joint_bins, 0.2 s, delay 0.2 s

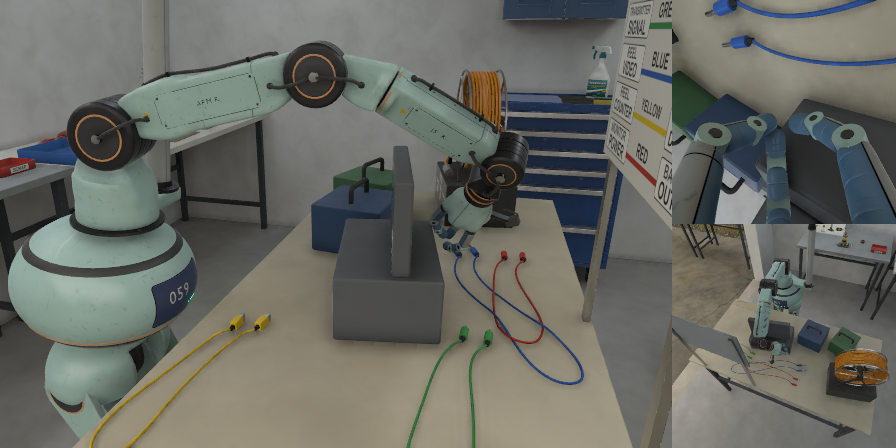R joints -11 62 52 33 81 113, 556 253 85, -38 49 -78, -46 -84 -30, 10, tips 0 -16 147, 13 7 147, -7 -5 142. Torso joints 297. Base. Camera 617 -807 493, -25 91 -34, 96 27 0

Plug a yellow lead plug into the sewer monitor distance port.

127 125 134 127 126 124 66 128 128 128 128 128 128 127 131 128 128 128 128 128
